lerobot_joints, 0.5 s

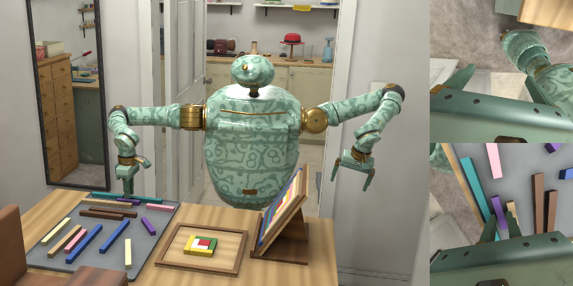R joints 115 106 -109 130 118 -108 -21, 305 -457 53, 0 -1 -100, 99 -16 1, 23. L joints 30 113 -27 138 142 -91 47, 259 361 111, -22 -15 -96, -21 -96 19, 110. Torso joints 275. Base. Camera 1842 -63 806, -94 -5 -33, -6 100 2
{"right_j1.pos": 115.0, "right_j2.pos": 105.6, "right_j3.pos": -108.9, "right_j4.pos": 129.6, "right_j5.pos": 118.3, "right_j6.pos": -108.0, "right_j7.pos": -21.5, "right_grip.pos": 21, "left_j1.pos": 30.1, "left_j2.pos": 112.6, "left_j3.pos": -27.4, "left_j4.pos": 138.4, "left_j5.pos": 142.3, "left_j6.pos": -91.0, "left_j7.pos": 46.5, "left_grip.pos": 100, "t1.pos": 274.6, "forward.pos": 0.0, "left.pos": 0.0, "turn_left.pos": 0.0}

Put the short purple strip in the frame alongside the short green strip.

{"right_j1.pos": 114.8, "right_j2.pos": 106.9, "right_j3.pos": -110.0, "right_j4.pos": 129.2, "right_j5.pos": 116.9, "right_j6.pos": -106.9, "right_j7.pos": -25.5, "right_grip.pos": 21, "left_j1.pos": 30.0, "left_j2.pos": 112.5, "left_j3.pos": -27.3, "left_j4.pos": 138.4, "left_j5.pos": 142.2, "left_j6.pos": -91.0, "left_j7.pos": 46.6, "left_grip.pos": 100, "t1.pos": 274.9, "forward.pos": 0.0, "left.pos": 0.1, "turn_left.pos": 0.0}
